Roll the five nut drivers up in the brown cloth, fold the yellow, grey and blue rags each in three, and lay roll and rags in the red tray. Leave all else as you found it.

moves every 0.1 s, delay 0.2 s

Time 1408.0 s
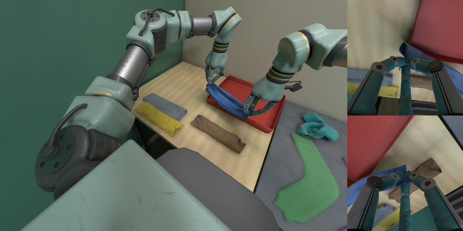C550 R579589333500600500452500412002t500489647i505503648m491505647e603519267 L549589386500600500600500503002t500510647i506496647m491497647e483529359

hold
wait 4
R502499499 L501499498
R505499499500499500500 L502499498500499500500
R508499500500498500500 L504499497500498500500
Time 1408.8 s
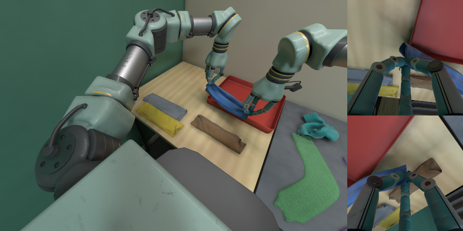C550 R575585327500600500451500413002t500489647i505503648m491505647e598515260 L545585379500600500600500503002t500510647i506496647m491497647e479525352

R510499501500497500500 L505498497500497500500
R512499502500496500500 L506499496500496500500
R514500502500496500500 L507499497500496500500
R517500503500495500500 L508499496501495500500
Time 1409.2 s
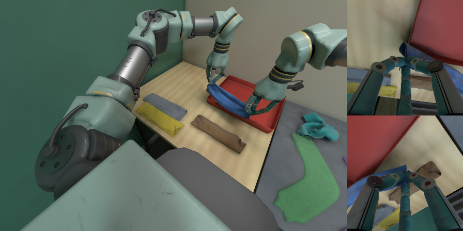C550 R578585327500600500454500411002t500489647i505503648m491505647e598515260 L547585379500600500600500505002t500510647i506496647m491497647e481525352

R518500503500495500500 L509499496501495500500
R520499503500494500500 L510499496501495500500
R520499503501494500500 L510499496500495500500
R520500504501494500500 L510499496500494500500
